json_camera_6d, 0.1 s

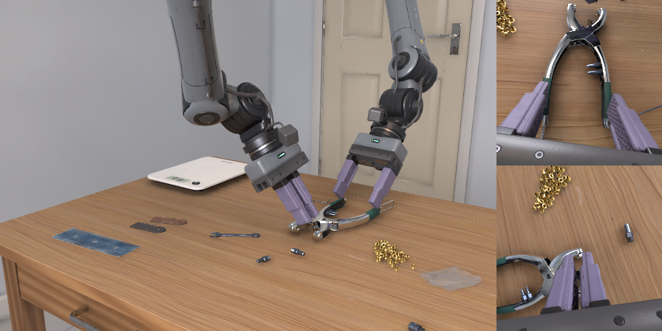R 97 82 900, 52 86 3, -69 44 -57, 10. L 209 56 1020, -47 85 -24, -69 -19 69, 72. Base. Camera 366, -1 -96 -27
{"right": {"position": [0.097, 0.082, 0.900], "rotation": [0.505, -0.277, -0.818, -0.693, 0.436, -0.575], "gripper": 0.010}, "left": {"position": [0.209, 0.056, 1.020], "rotation": [-0.543, -0.497, -0.677, -0.694, -0.188, 0.695], "gripper": 0.072}, "base": [0.000, 0.000, 0.000]}

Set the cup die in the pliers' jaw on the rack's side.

{"right": {"position": [0.098, 0.089, 0.902], "rotation": [0.505, -0.276, -0.818, -0.693, 0.436, -0.575], "gripper": 0.000}, "left": {"position": [0.208, 0.061, 1.024], "rotation": [-0.548, -0.487, -0.680, -0.695, -0.187, 0.694], "gripper": 0.072}, "base": [0.000, 0.000, 0.000]}
